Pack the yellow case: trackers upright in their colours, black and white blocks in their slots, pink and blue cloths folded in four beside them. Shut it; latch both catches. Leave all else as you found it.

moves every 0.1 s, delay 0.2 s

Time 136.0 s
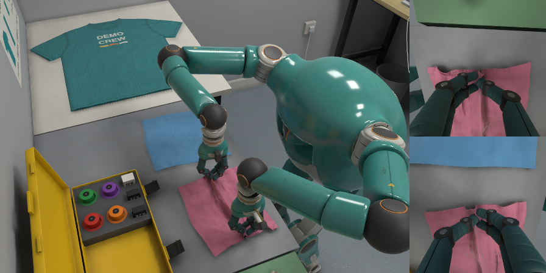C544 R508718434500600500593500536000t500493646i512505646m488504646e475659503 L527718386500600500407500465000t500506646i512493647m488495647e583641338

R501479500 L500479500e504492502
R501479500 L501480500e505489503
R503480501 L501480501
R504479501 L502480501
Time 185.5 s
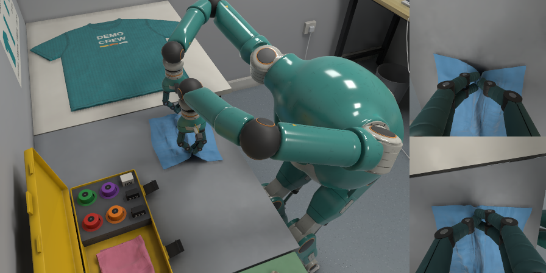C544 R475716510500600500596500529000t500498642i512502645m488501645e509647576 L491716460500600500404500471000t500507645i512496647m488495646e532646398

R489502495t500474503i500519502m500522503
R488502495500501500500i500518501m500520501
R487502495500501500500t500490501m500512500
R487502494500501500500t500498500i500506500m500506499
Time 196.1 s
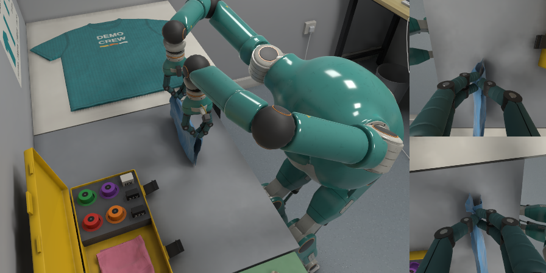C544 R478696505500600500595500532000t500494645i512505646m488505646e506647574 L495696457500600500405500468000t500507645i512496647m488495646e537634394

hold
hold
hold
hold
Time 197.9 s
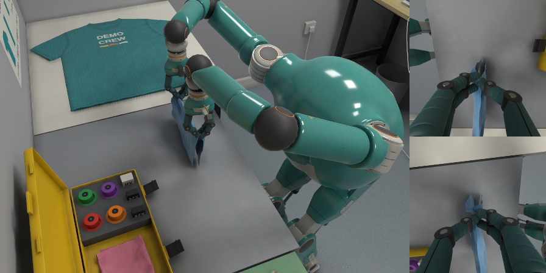C544 R480694501500600500594500534000t500494645i512505646m488505646e503647573 L498694454500600500406500467000t500507645i512496647m488495646e539632391

R515492480500498499500 L516492481500499499500
R516495478e484497483 L517495478500499499500
R518497476e483496480 L517498476
R518498474e482496477 L518499475
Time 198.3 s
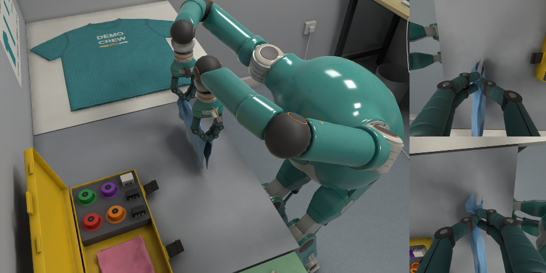C544 R487690493500600500593500536000t500494645i512505646m488505646e497647566 L504690445500600500406500465000t500507645i512496647m488495646e544629381

R518500473 L519500474
R519500473 L520500473
R519500473 L520500474
R519500473 L519500474
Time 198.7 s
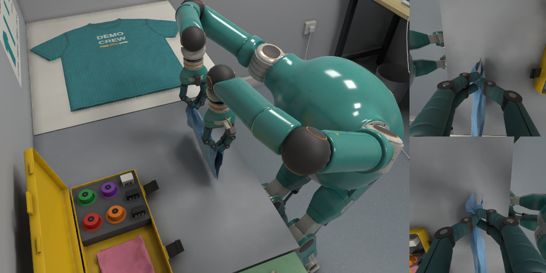C544 R495690482500600500593500536000t500494645i512505646m488505646e488645555 L513690434500600500406500465000t500507645i512496647m488495646e551629369

R520500473 L519500473
R520500473 L519500473
R519500473 L520500474e525499478
R518500474 L519500474
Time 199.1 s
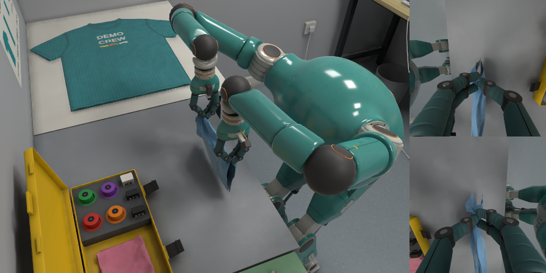C544 R504690470499600500593500536000t500494645i512505646m488505646e481644540 L521690422500600500406500465000t500507645i512496647m488495646e561630358

R518500474 L518500475
R516501475e495494470 L517501476
R514501478 L515501477
R512501480 L513501479
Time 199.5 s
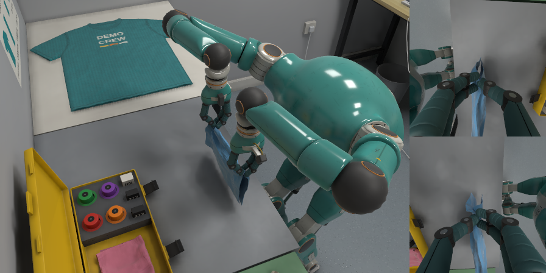C544 R511690458500600500593500536000t500494645i512505646m488505646e478641525 L529690411500600500406500465000t500507645i512496647m488495646e572631349

R510501481 L511501481
R509502483 L509502483
R507503485 L507503485
R505504487 L506504487
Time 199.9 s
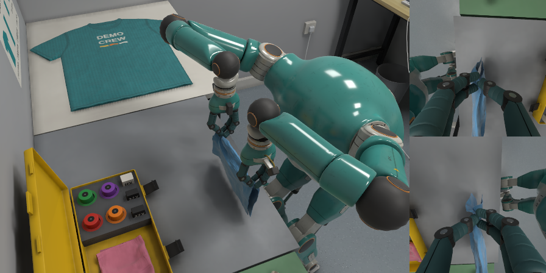C544 R516691450499600500593500536000t500494645i512505646m488505646e477640514 L534691402500600500406500465000t500507645i512496647m488495646e581633343

R502506491500500499500 L503506491500500499500
R499508493500500498500 L499508493
R494509495500500497500 L494508495501500498500
R490509496501500497500 L491509495501500496500
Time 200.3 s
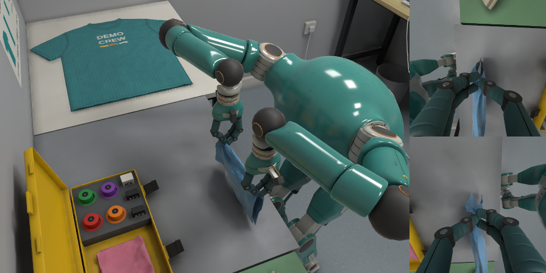C544 R517693445501600501593499536000t500494645i512505646m488505646e477642509 L535693398501600500406501465000t500507645i512496647m488495646e584635341

R487508496502500496500 L488509495502499495500e489503503
R485508495502500494500 L485507495502500495500
R484507494502500494500 L484506494502500494500
R484507494502500494500 L485507494502500494500
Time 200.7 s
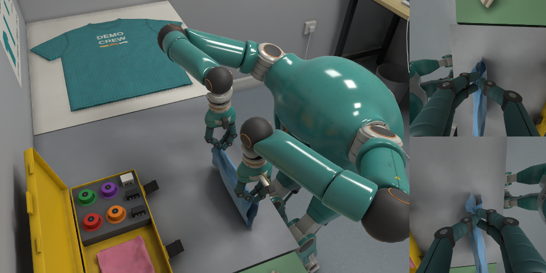C544 R512697443508600503593491535000t500494645i512505646m488505646e475646509 L530697396508600503407508465000t500507645i512496647m488495646e580637341

R484507494502500494500 L485507494502500494500
R484507495502500495500 L485507494502500494500
R485507495503500495500 L484507494503500495500
R485507494503500495500 L484508494502500495500
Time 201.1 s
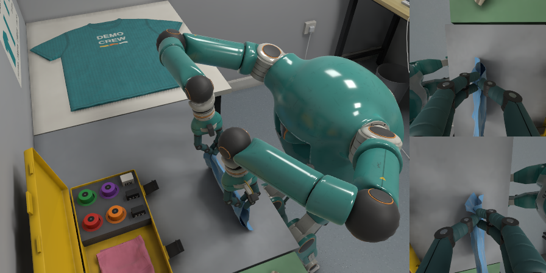C544 R505700441517598506592482535000t500494645i512505646m488505646e474651509 L523700393517598506408518465000t500507645i512496647m488495646e573640343

R484508494502500494500 L485508494502500494500
R484509495502500494500 L485508494502500494500
R486510495502500494500 L486509494502500494500
R487510494502500494500 L486510494502500494500
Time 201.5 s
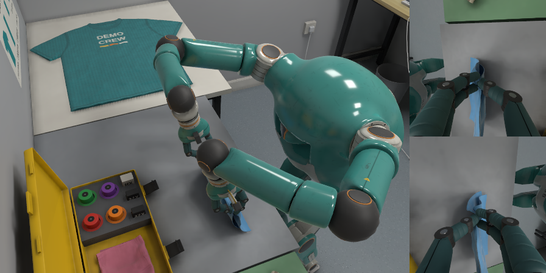C544 R499703438526596510590472534000t500494645i512505646m488505646e473655507 L517703391526596510410528466000t500507645i512496647m488495646e566644346

R486511495503500494500 L487511494503500493500
R486512496503500494500 L487511495503500493500
R487512496503500493500 L487512495502500494500
R488513496502500493500 L488513495502500494500
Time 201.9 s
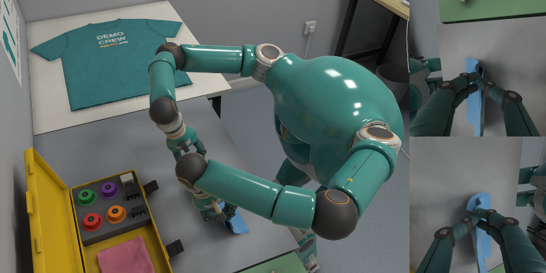C544 R493708436535592514586462533000t500494645i512505646m488505646e473660503 L511708388536592514414539467000t500507645i512496647m488495646e559649350

R489513495502500495500 L489513495502500494500
R489513496502500496500 L489513496502500495500
R490514496501500497500 L490514496501500497500
R490514497501500498500 L490514496500500498500
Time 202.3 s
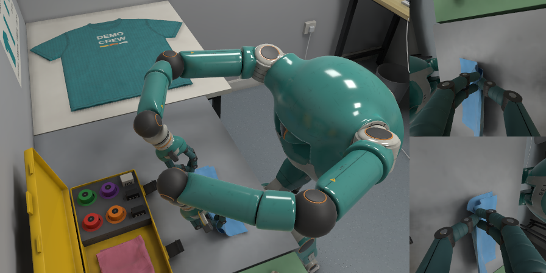C544 R488713434544588517583453531000t500494645i512505646m488504646e473664499 L506714387544588517418547469000t500507645i512496647m488495646e552655354

R492512497 L492512496500500499500
R493511498500500499500 L494510497500500499500
R495508498 L495508498
R496505499 L496505499500500500500
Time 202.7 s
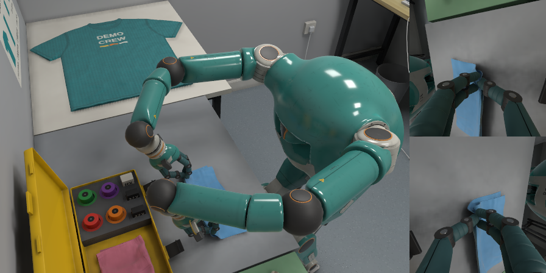C544 R485719433546587517581450531000t500494645i512505646m488504646e473668497 L503719385546587517419550469000t500507645i512496647m488495646e548659357

hold
hold
hold
Rt500516491i500489494m500488494 Lt500485493i500510495m500510495
R500500500500500502500t500503496i500500498m500499498 L500500499500500501500t500497497i500499498m500500498
